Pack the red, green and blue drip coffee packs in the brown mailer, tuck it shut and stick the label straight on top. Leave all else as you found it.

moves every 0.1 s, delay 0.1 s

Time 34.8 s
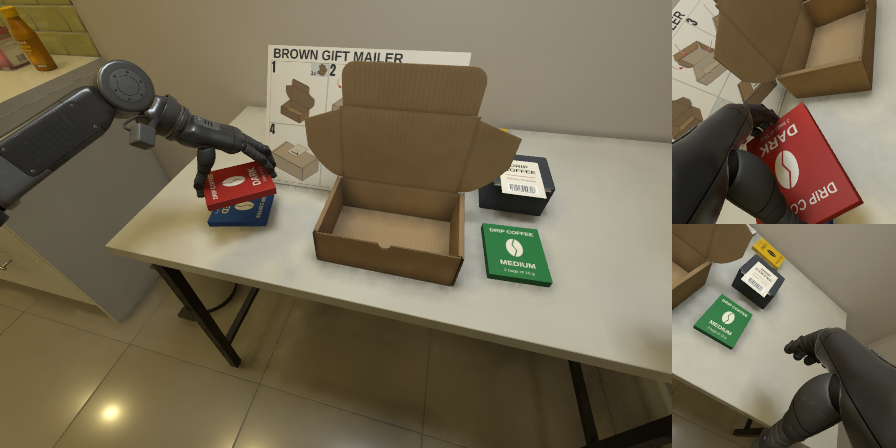C547 R590566287500600500528500596096t515488623i521606624m504606625r487607622l472604602e619511193 L454592364504600501405504470096t516522617i521387620m504388622r488389619l472396602e387558296 E516536

L555497483500516500500e523500520
L556497484501516500500e526499521
L555496485501516499500e530499522
L556496487500516499500e535501523
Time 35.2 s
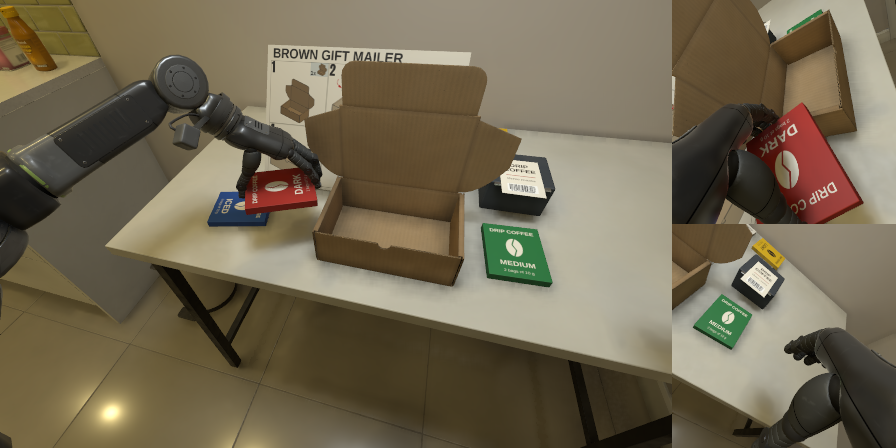C547 R589566287500600500528500596096t515488623i521606624m504606625r487607622l472604602e619511193 L476592358504600500400504492096t516522617i521387620m504388622r488389619l472396602e397558304 E516536

L555497489500515500500e539500523
L556498491500514500500e543500523
L556497493500513500500e546499521
L556497495500513499500e550499519
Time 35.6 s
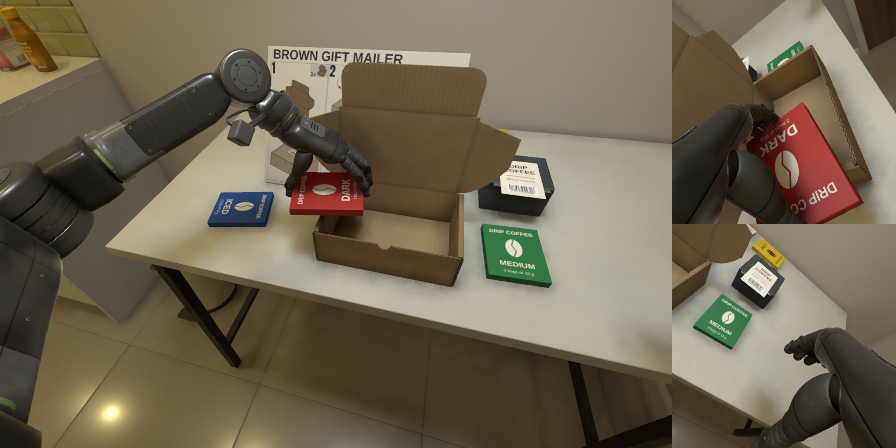C547 R589567287500600500528500596096t515488623i521606624m504606625r487607622l472604602e619511193 L498591355504600499401504511096t516522617i521387620m504388622r488389619l472396602e414558313 E516536

L554497496501512499500e551498516
L550497497501511499500e549497512
L539498498500508500500
L527498499500506500500
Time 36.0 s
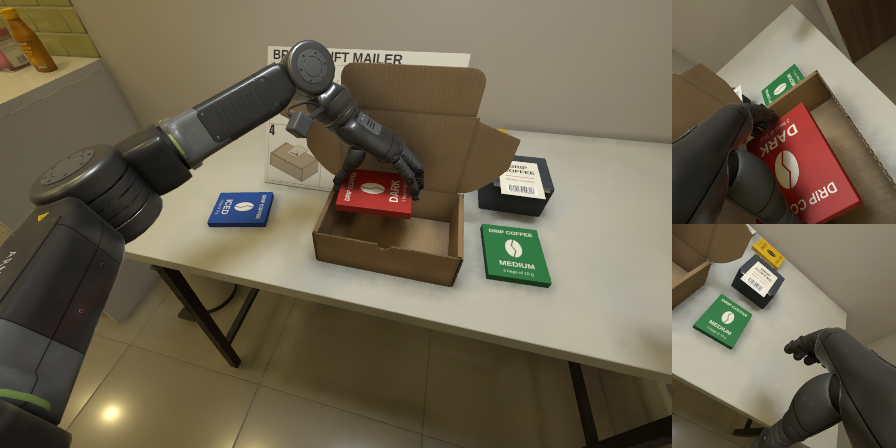C547 R589567287500600500528500596096t515488623i521606624m504606625r487607622l472604602e619511193 L515591354504600499403505525096t516522617i521387620m504388622r488389619l472396602e428558317 E516536

L513498499
hold
hold
hold
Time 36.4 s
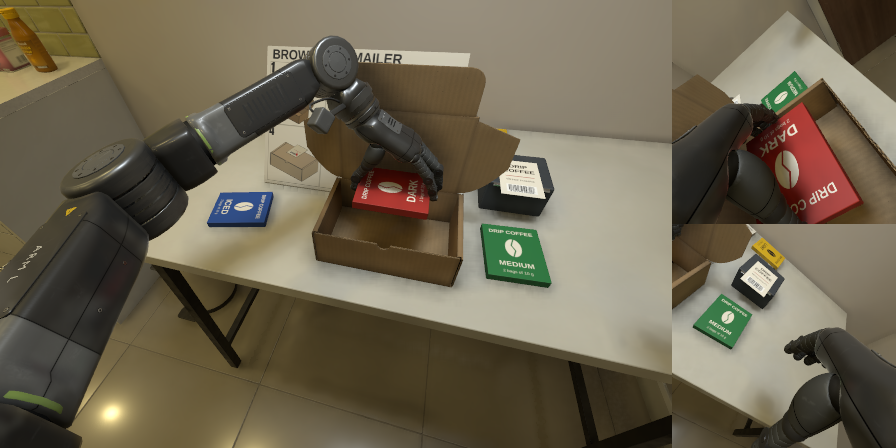C547 R589567287500600500528500596096t515488623i521606624m504606625r487607622l472604602e619511193 L521590353504600499404504528096t516522617i521387620m504388622r488389619l472396602e436557318 E516536

hold
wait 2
L498499500
hold
hold
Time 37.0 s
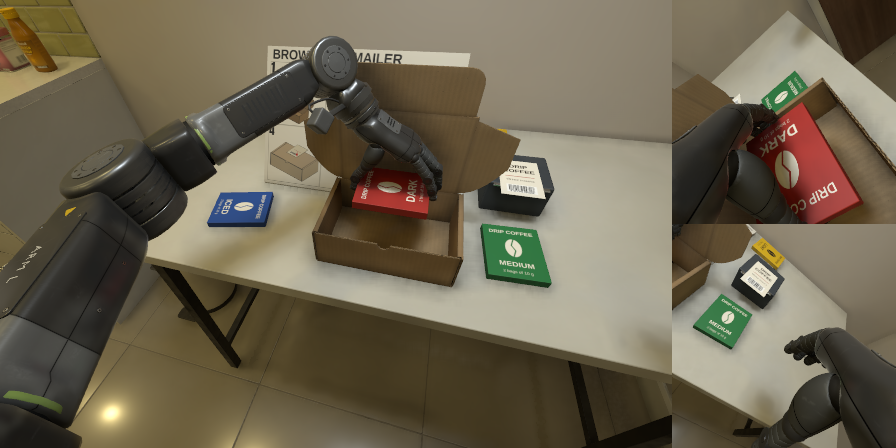C547 R589567287500600500528500596096t515488623i521606624m504606625r487607622l472604602e619511193 L520590354504600499404505528096t516522617i521387620m504388622r488389619l472396602e436557318 E516536

hold
L499509497
L500519494
L499530495
L499534497
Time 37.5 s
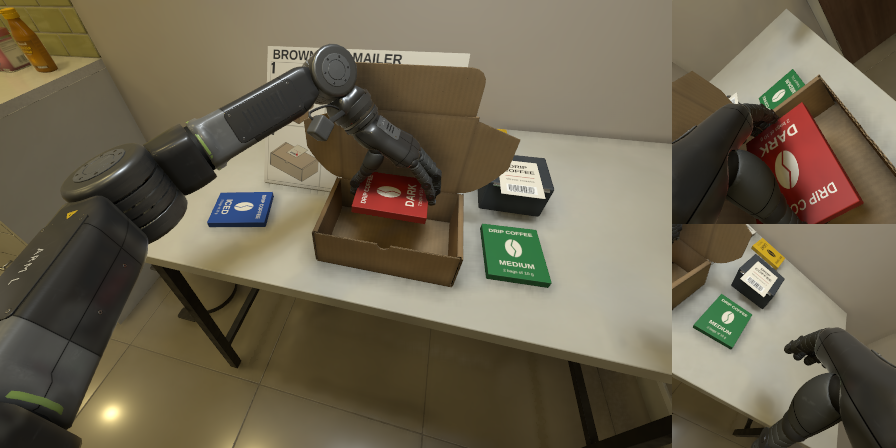C547 R589567287500600500528500596096t515488623i521606624m504606625r487607622l472604602e619511193 L520595352504600499404505528096t516522617i521387620m504388622r488389619l472396602e435561318 E516536

L499538499
L500537499e500516498
L499531500
L499524499
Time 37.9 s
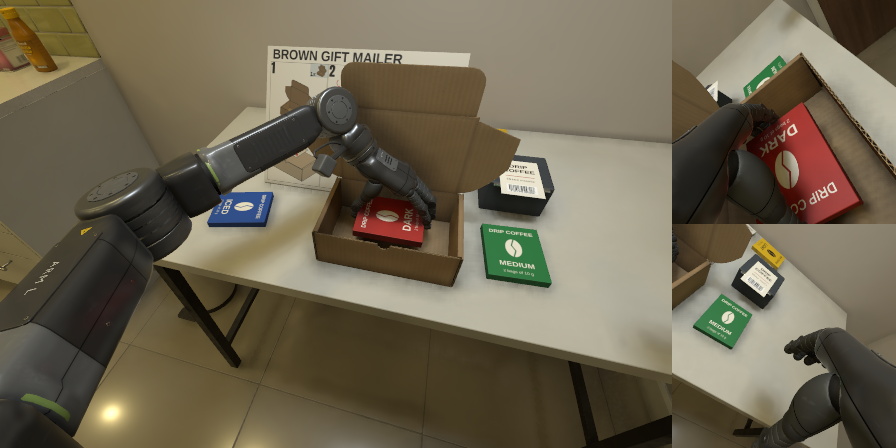C547 R589567287500600500528500596096t515488623i521606624m504606625r487607622l472604602e619511193 L521610352504600498404504528096t516522617i521387620m504388622r488389619l472396602e434568317 E516536

L499518499
L499515499t501495503i501509504m500503501r500504501
L499508500t498498501i500503501m500501500r500501501l500499500
Lt499500500i500499500m500499500r500499500
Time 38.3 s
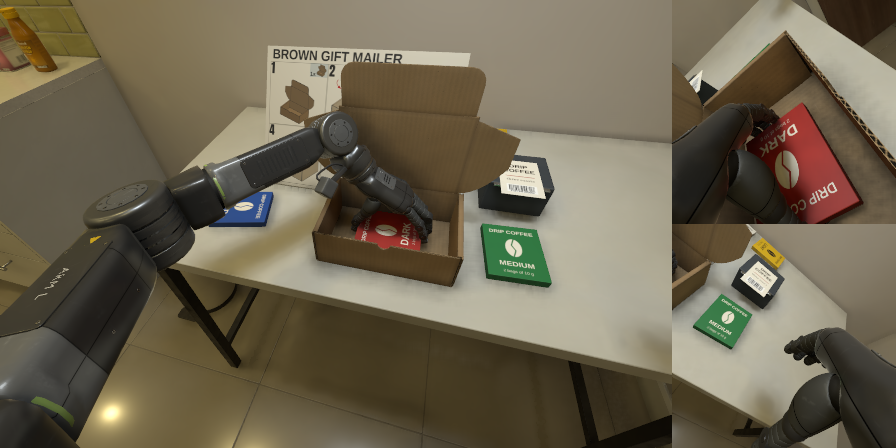C547 R589567287500600500528500596096t515488623i521606624m504606625r487607622l472604602e619511193 L520617352504600499404505528096t517523617i521387620m504388622r488389619l472396602e435570317 E516536

Lt499500499i500499499m500499499r500498499l500499499
Lt504502499i500499499m500498499r500499498l500498499
Lt501503498i500499498m500498498r500498498l500497498
L499499499t501505496i500495496m500494495r500497497l500493495
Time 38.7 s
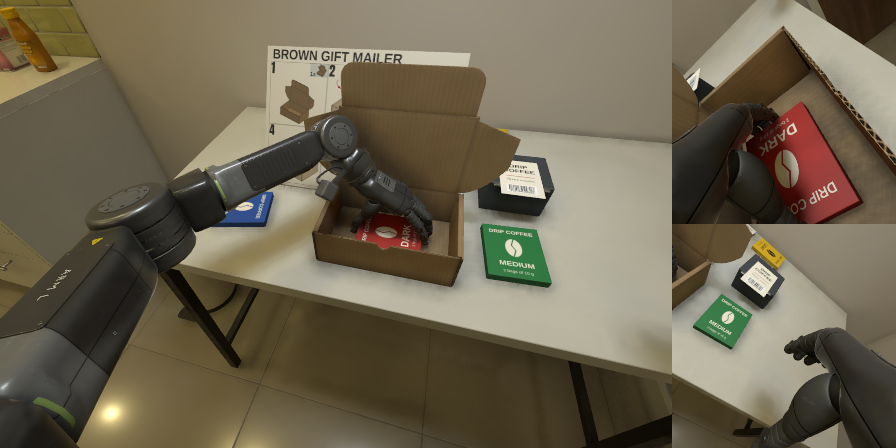C547 R589567287500600500528500596096t515488623i521606624m504606625r487607622l472604602e619511193 L520618352504600499404505528096t519525616i521384618m504385620r488386617l472394601e435571316 E516536

Lt496506495i500491493m500491493r500491494l500491492
Li500493495r500491494l498487488
Lt497502498r500493495
Lt499500500
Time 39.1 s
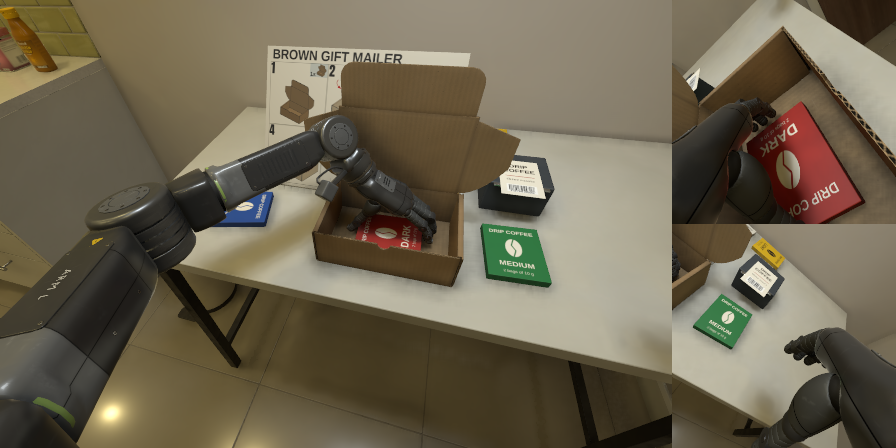C547 R589567287500600500528500596096t515488623i521606624m504606625r487607622l472604602e619511193 L520618352504600499404505528096t516532611i521376612m504377614r488377611l472385594e435571316 E516536

Ll499497497
Ll499497497
hold
hold
Rt500499500i500502500
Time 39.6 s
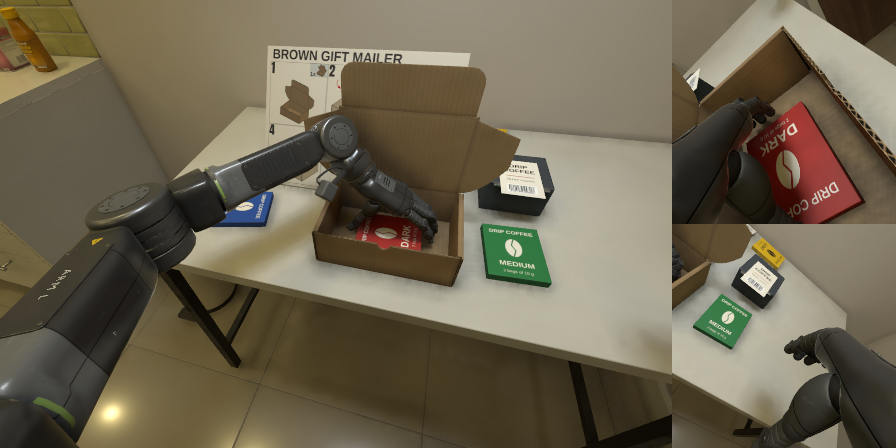C547 R589567287500600500528500596096t515488623i521606624m504606625r487607622l472604602e619511193 L520618352504600499404505528096t516531612i521376612m504376613r487375610l471380590e435571316 E516536

Rt500493497i500508496m500504498r500502499 Ll500499499
Rt498486492i500516490m500513492r500509495l500505497
Rt500480488i500521485m500516489r500515491l499509494
Rt501482487i500516487m500516488r500516489l498516486
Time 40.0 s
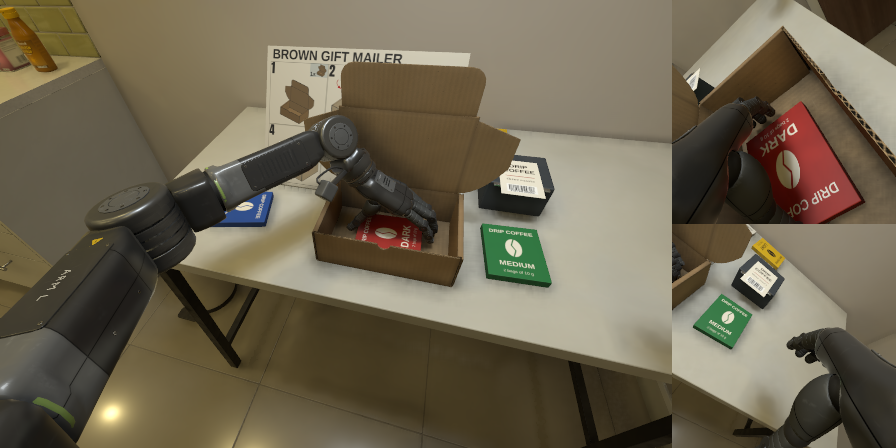C547 R589567287500600500528500596096t514475617i521619617m504617619r487615617l472608600e619511193 L520618352504600499404505528096t516531612i521376612m504376613r487375610l471379589e435571316 E516536

Rt500489490r500515488l498516484
Rt500495494i500505495m500509493
Rm500505496r500506494
Rl499505495
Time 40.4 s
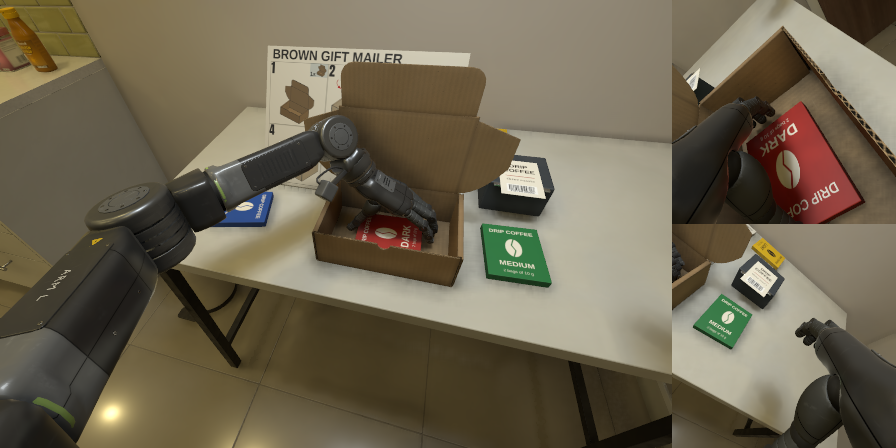C547 R589567287500600500528500596096t515464607i521629608m504629610r487629606l471621588e619511193 L520618352504600499404505528096t516531612i521376612m504376613r487375610l471379589e435571316 E516536

R500499499l499503496
R503498499l499503497
R509498498501501500500
R516498496502501501500
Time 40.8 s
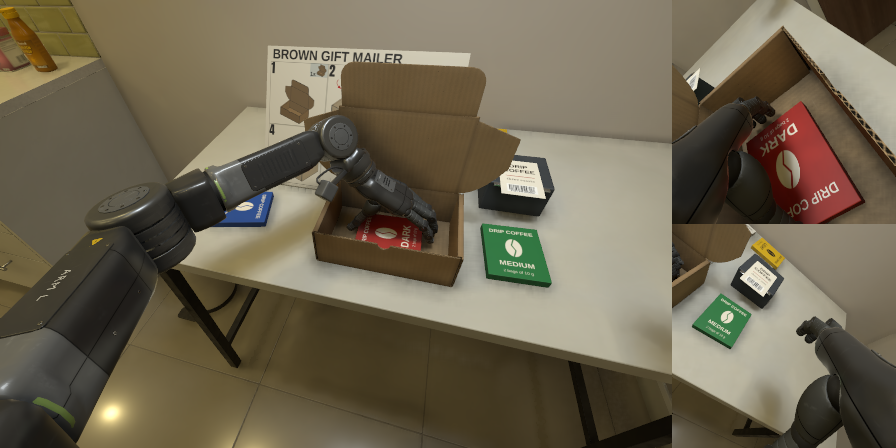C547 R591567287500600500528500596096t515464606i521630606m504630608r487631604l469625583e620512192 L520618352504600499404505528096t516531612i521376612m504376613r487375610l471379589e435571316 E516536

R523500495502501501500
R528503494502501502500e512530484
R530507493502500502500e512536484
R530511494502498503500e513544486
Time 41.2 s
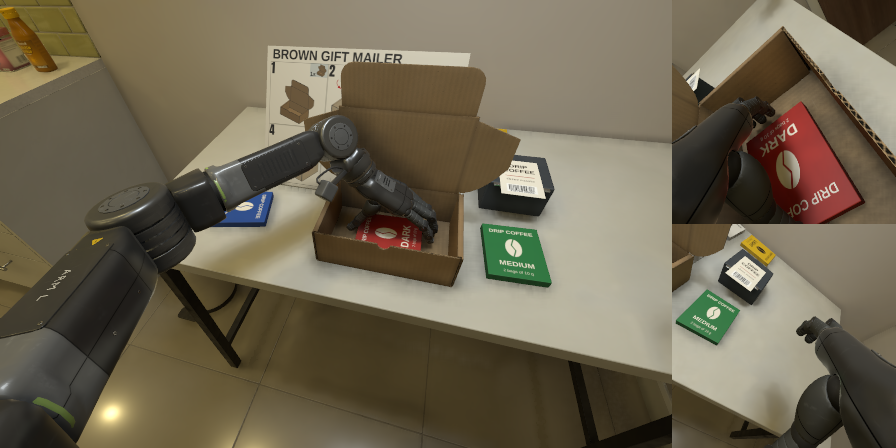C547 R600568286497600503530498595096t515464606i521630606m504630608r487631604l470624585e623520188 L520618352504600499404505528096t516531612i521376612m504376613r487375610l471379589e435571316 E516536

R527517496501496503500e514550491
R522523499501494504500e513556497
R514528504500491504500e512559505
R504532510500487503500e509560515 Le501500500
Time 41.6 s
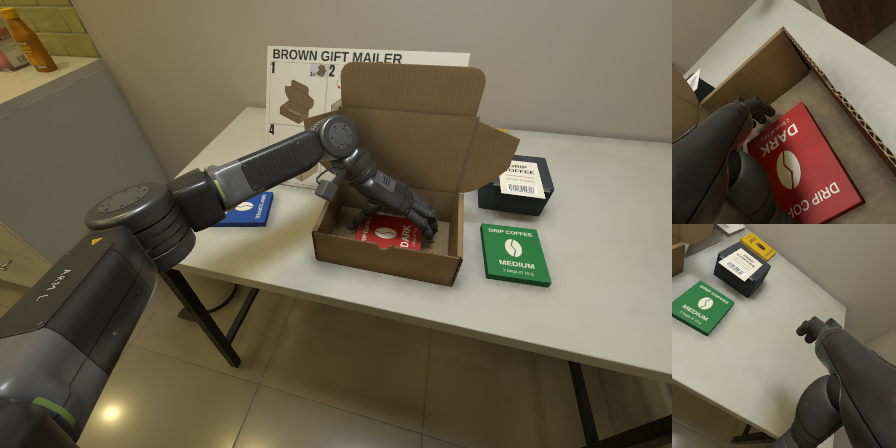C546 R610577285491599504522498598096t515464606i521630606m504630608r487631604l470624585e629546185 L520618352504600499404505528096t516531612i521376612m504376613r487375610l471379589e434571317 E516536

R495534516500484502500e506558524
R484532521500482501500e503555532
R474528526500479500500e500550542
R467525529500477498500e497542546
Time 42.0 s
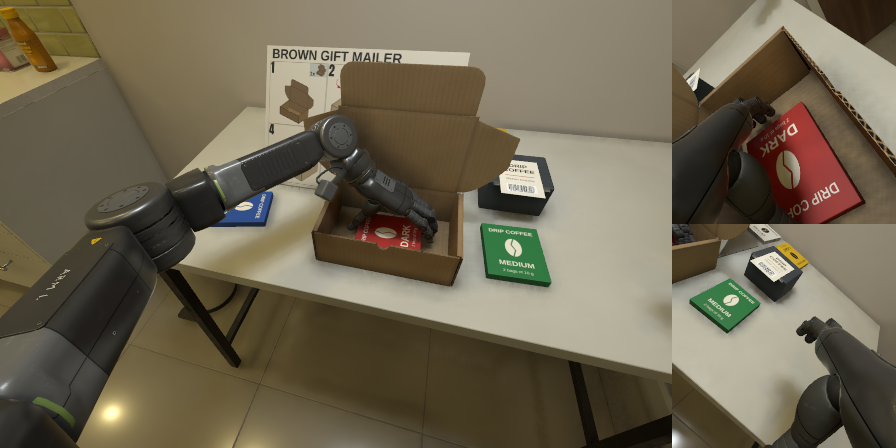C547 R606590293488599501498498600096t515464606i521630606m504630608r487631604l470624585e631567196 L520618352504600499404505528096t516531612i521376612m504376613r487375610l471379589e434571317 E516536

R463520530501477497500e494534548
R461515529501477496500e492526548
R461511526502479495500e491520545
R464507522502481494500e491513540
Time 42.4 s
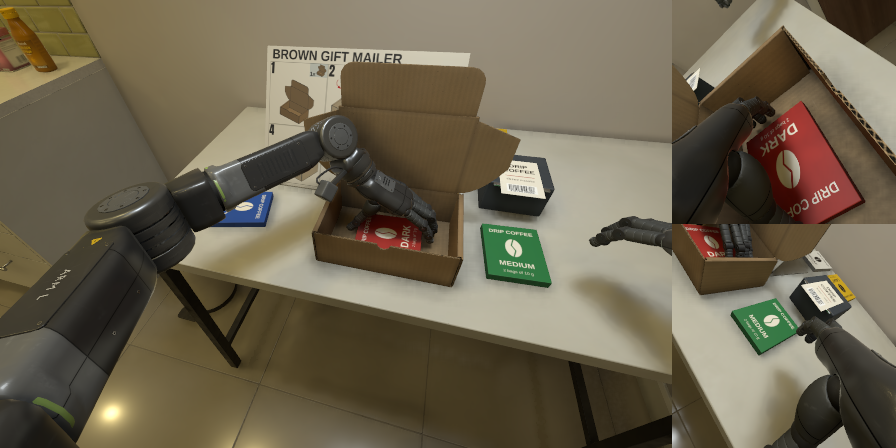C547 R592597304493600499468499595096t515464606i521630606m504630608r487631604l470624585e628578214 L520618352504600499404505528096t516531612i521376612m504376613r487375610l471379589e434571316 E516536

R469504517502484495500e491509533
R476501513502488496500e492505526
R484500508501492497500e494503517
R491499504501496498500
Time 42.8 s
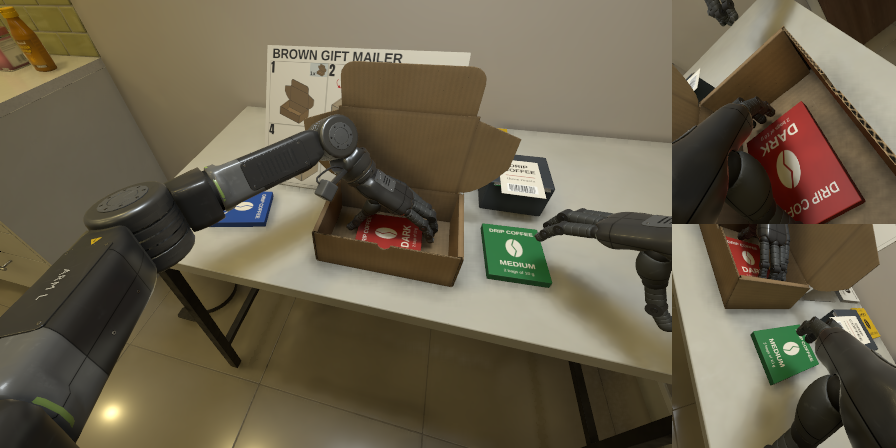C547 R583598310498600500452499588096t515464606i521630606m504630608r487631604l470624585e626580223 L520618352504600499404505528096t516531612i521376612m504376613r487375610l471379589e434571316 E516536

hold
hold
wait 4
R498498498
R498497498
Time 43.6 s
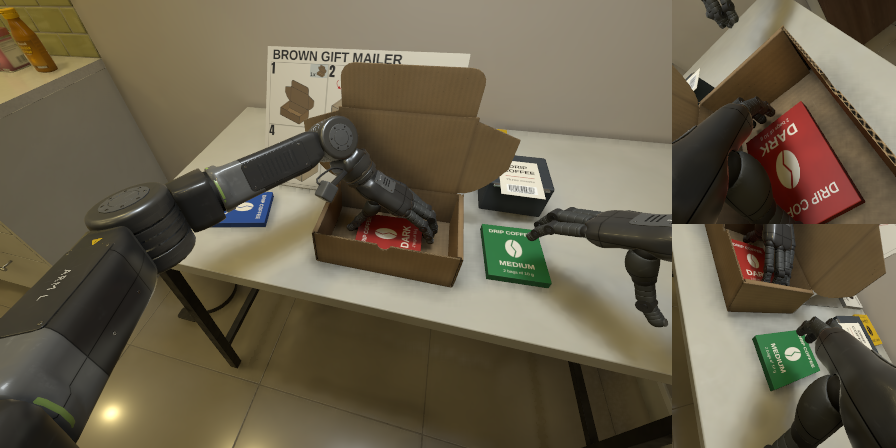C547 R582598311499600500450499587096t515464606i521630606m504630608r487631604l470624585e625581226 L520618352504600499404505528096t516531612i521376612m504376613r487375610l471379589e434571316 E516536

hold
hold
hold
R498499504500495500500t500503502i500497503m500497502r500498503l501497504 L499487499
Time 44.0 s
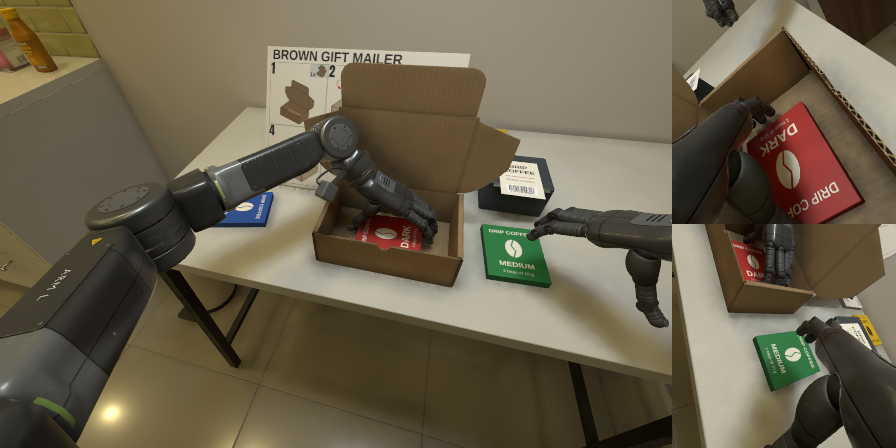C547 R582598310499600500450499587096t515464606i521630606m504630608r487631604l470624585e625581226 L520618352504600499404505528096t516531612i521376612m504376613r487375610l471379589e434571316 E516536

R496499508500491500500t500508507i500491508m500492507r500492508l502495506 L499475499
R494500514500486500500t500512510i500488510m500488510r500489510 L499460500
R493500517500482500500t500508508i500494505m500495505r500494505 L499453500t500497502i500502502m500502502r500502502l501503503
R492500519501480500500t500503502i500498501m500499500r500495503l501496503 L496451498500499500500t500495504i500505504m500504504r500504504l501505505e497475503
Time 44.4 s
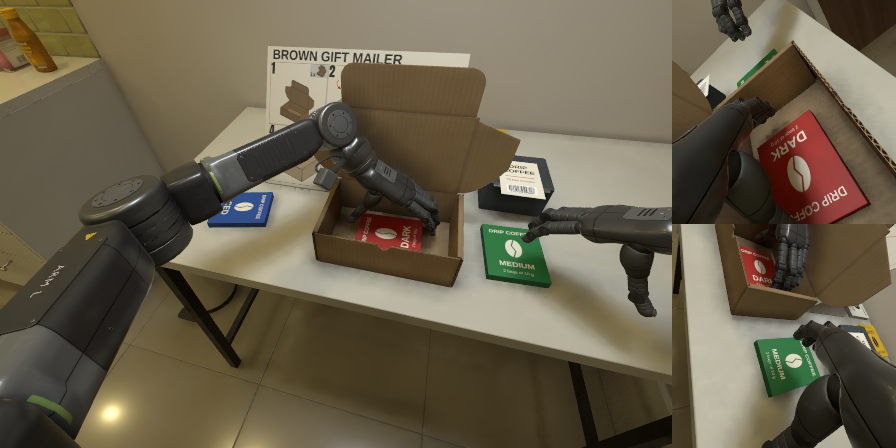C547 R581598313499600500441499581096t515470612i521623613m504623614r487624611l471619590e624582230 L520610352504600499404505528096t516531612i521376612m504376613r487375610l471379589e434568317 E516536

R492500519501479500500t500495496i500498501m500498501r500497502l500497503 L491456496500496500500m500504504r500504504
R492500520501479500500t500499498i500497502m500497502l500497503 L479470494500490500500t500497502i500505503m500505503r500505503
R491499520500480500500t500501500 L469483491500485500500m500503502r500503502
R491500519500480500500 L461493490499482500500t500498500l500501501
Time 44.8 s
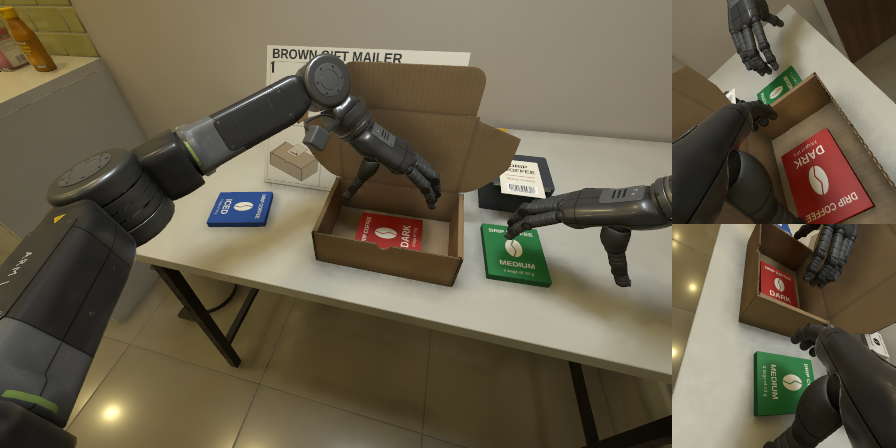C547 R578598322499600501419499559096t515472613i521618616m504619617r487619615l471616594e617582244 L515593351504600499402504520096t516526616i521382616m504381618r488381614l472384594e424559316 E516536

R491499519500480500500 L460496490499481500500t499500500i500499500
R493500519501480500500t500502501 L461498492499480500500t500497501i500503502m500502501e454495482
R494500518501482500500t500503501i500498501m500498501 L462499495500480500500t500499501i500500501m500501500
R495500514501485500500t500512505i500492503m500495501 L463500498500480501500m500500499
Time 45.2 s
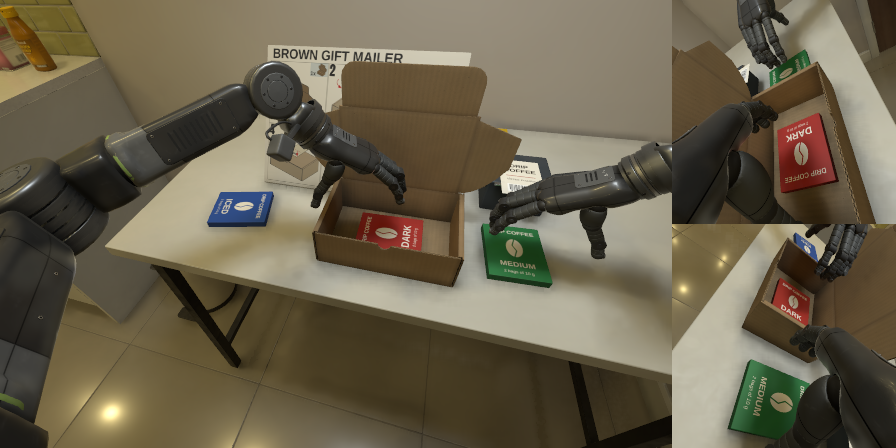C547 R575599330498600500406498535096t515475615i521617617m504618618r487618615l472615594e610579255 L501592348504600500400504494096t515524616i521383618m504383619r488382615l472385594e406557309 E516536

R496499509500490500500t500501501i500500501m500499500 L464501499500481501500i500499499m500499499
R497499504500494500500t500498500i500503499m500501500 L465501502499480501500m500499500
Rm500503500 L466501504499480500500
L468502507500480500500
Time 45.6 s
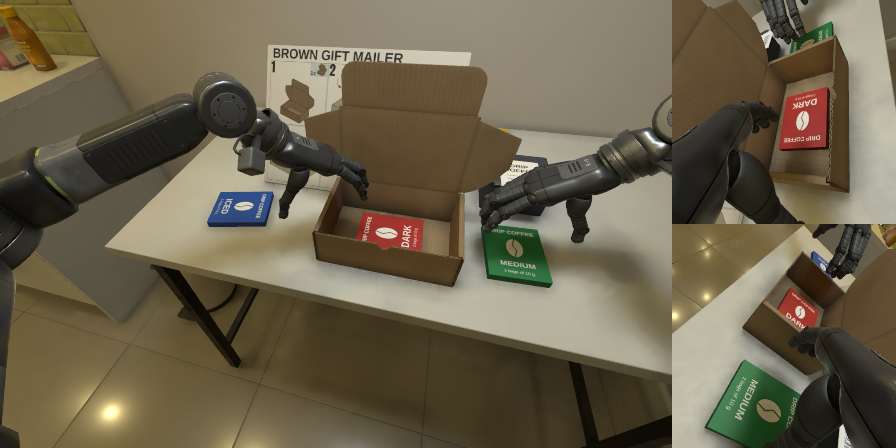C547 R574599333498600500403498523096t515478617i521617618m504617618r487618615l472615594e607578260 L487593348504600500406504467096t515524617i521383617m504382618r488382615l472385594e394557302 E516536

L468503508500481501500
L469504511500480501500
L470504513500480500500
L471504515500480500500
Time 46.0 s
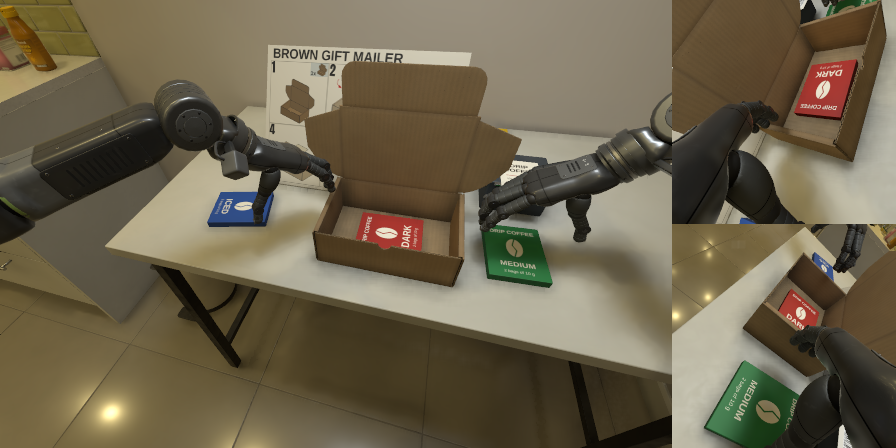C547 R574599333498600500403498523096t515477617i521618617m504618619r487618615l472615594e607578260 L474594352503600501418503443096t515524617i521383617m504382618r488382615l472385594e387557296 E516536

L471504516500480501500e491497491
L472505517500480501500e493496493
R501499499 L474504518500481501500
L474504520500481500500
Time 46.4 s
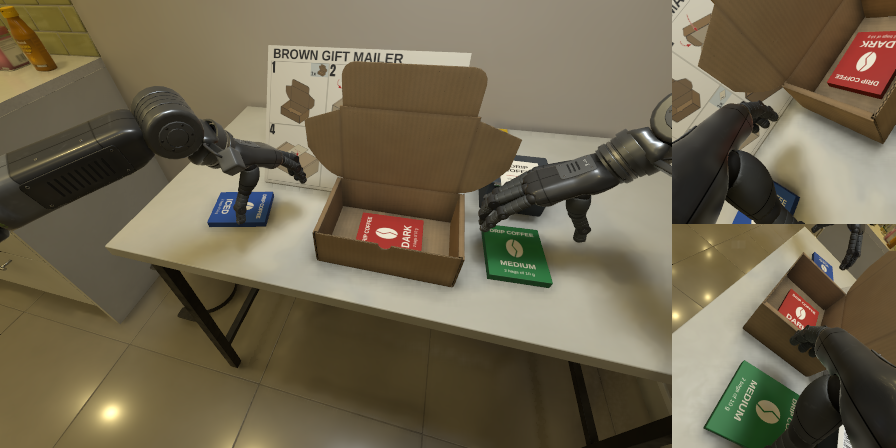C547 R574599333498600500403498523096t515477617i521618617m504618619r487618615l472615594e607578260 L463596359502600502436503423096t515524617i521383617m504382618r488382615l472385594e384556292 E516536

L475504521500480500500
L476504521500480501500
L477503520500480501500
L478501521500480501500
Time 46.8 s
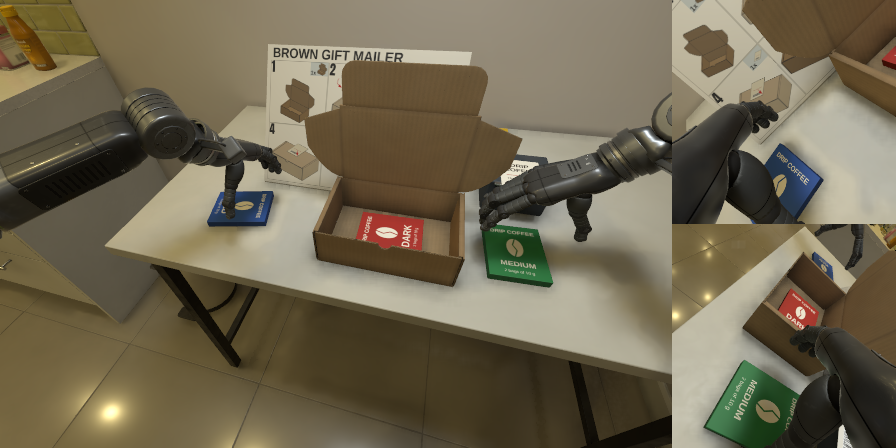C547 R574599333498600500403498523096t515477617i521618617m504618619r487618615l472615594e607578260 L455598367502600501455502410096t515524617i521383617m504382618r488382615l472385594e384556292 E516536

L478501520500480501500
L480500518501481501500
L481499516501483500500
L485498512500486500500
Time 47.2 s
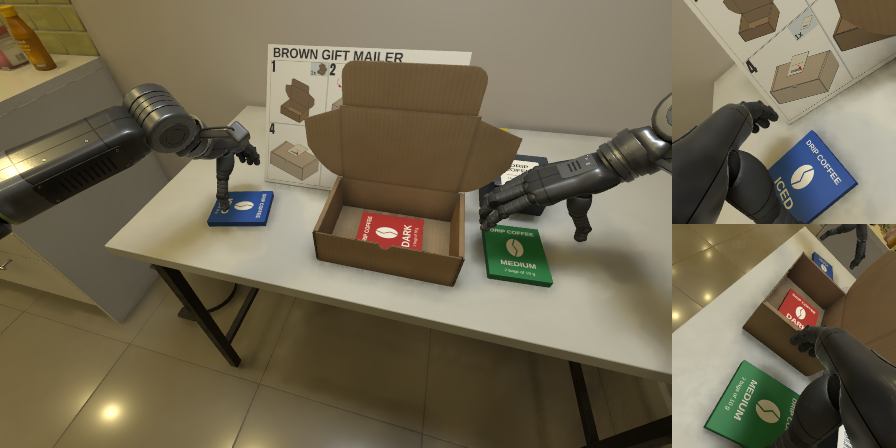C547 R574599333498600500403498523096t515477617i521618617m504618619r487618615l472615594e607578260 L445599376500600502484502401096t515524617i521383617m504382618r488382615l472385594e385556294 E516536

L490497508500490500500
L496498503
L498498501
hold
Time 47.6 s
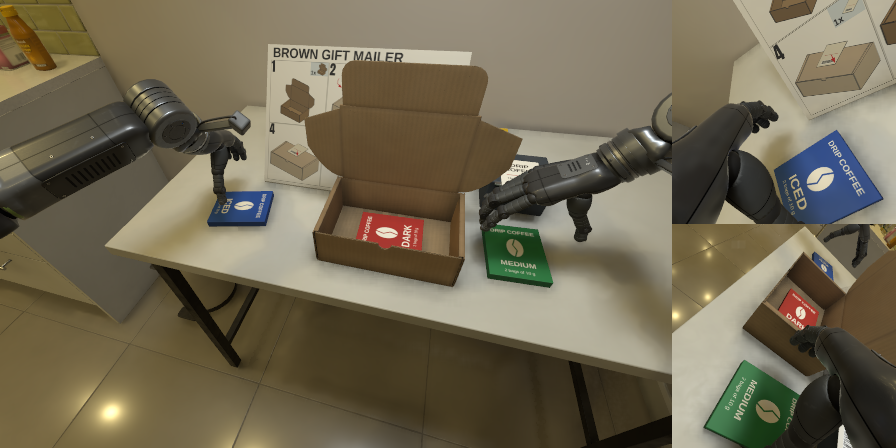C547 R574599333498600500403498523096t515477617i521618617m504618619r487618615l472615594e607578260 L441599379501600502495502400096t515524617i521383617m504382618r488382615l472385594e386556294 E516536

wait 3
L501498499
R502499499 L502498498
hold
hold
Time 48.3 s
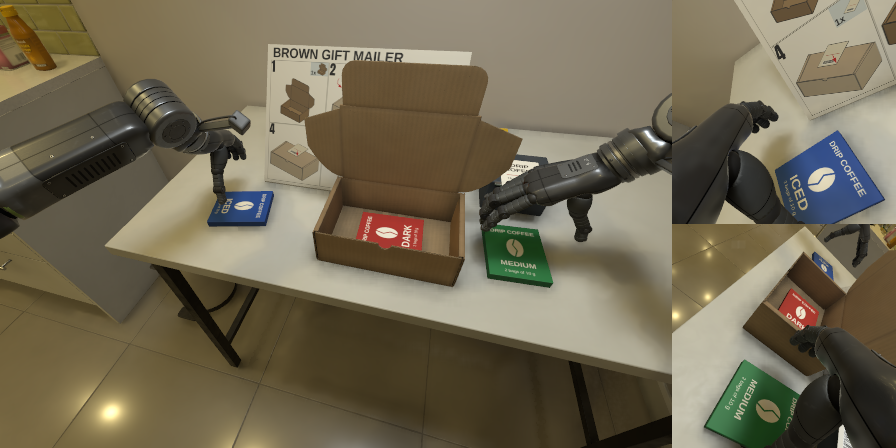C547 R574599333498600500403498523096t515477617i521618617m504618619r487618615l472615594e607578260 L441599379500600502495502400096t515524617i521383617m504382618r488382615l472385594e386556295 E516536

L501498499
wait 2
R502508502
R504518505
R504527507
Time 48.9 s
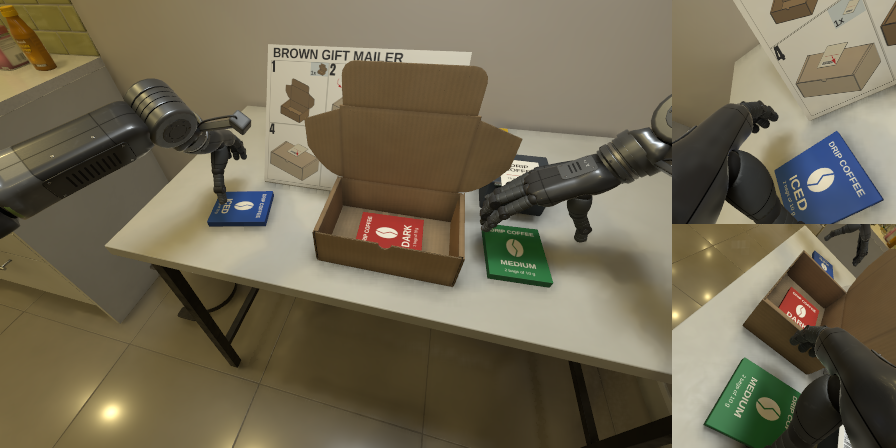C547 R575602334498600500403498523096t515477617i521618617m504618619r487618615l472615594e607579260 L442599379500600502495502400096t515524617i521383617m504382618r488382615l472385594e386556295 E516536

R505529506
R503530504
R502526501
R500522499
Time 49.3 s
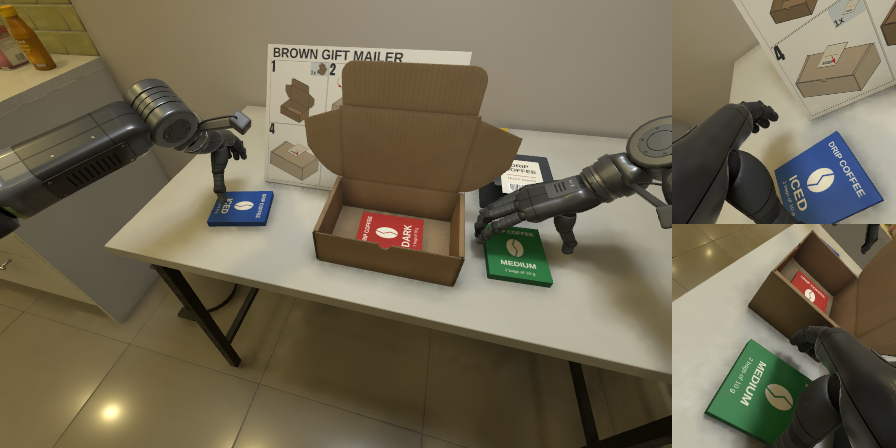C547 R576612336498600500403498523096t515477617i521618617m504618619r487618615l472615594e605581260 L442599379500600502495502400096t515524617i521383617m504382618r488382615l472385594e386556295 E516536

R500516499
R500508499
hold
hold
